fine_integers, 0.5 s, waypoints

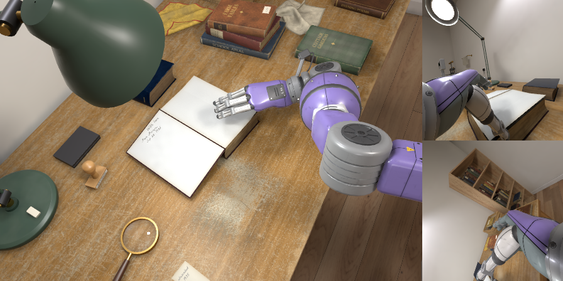R 481 98 1132, 39 92 -4, 90 -39 -21, 96, tips 15 -12 123, 21 106 124, 4 106 125, -13 107 122. L 583 560 848, 40 59 -70, 23 -81 -54, 96, tips 16 13 123, 21 -106 124, 4 -106 125, -13 -107 122. Camera 24 703 1524, 57 -7 -82, -26 -96 -10
48052,9768,113240,-15886,-8196,-13243,9600,1493,-1202,12307,2112,10563,12425,394,10631,12533,-1255,10666,12163,58279,56040,84770,-24386,-1327,-6125,9600,1637,1328,12273,2111,-10571,12422,397,-10625,12528,-1255,-10689,12155

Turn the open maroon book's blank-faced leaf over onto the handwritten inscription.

48039,9777,113245,-15888,-8197,-13244,9600,1492,-1200,12307,2112,10562,12425,393,10631,12533,-1256,10666,12164,55912,56972,88748,-23645,-3342,-5948,9600,1384,1162,12292,2112,-10564,12425,397,-10617,12530,-1257,-10692,12153
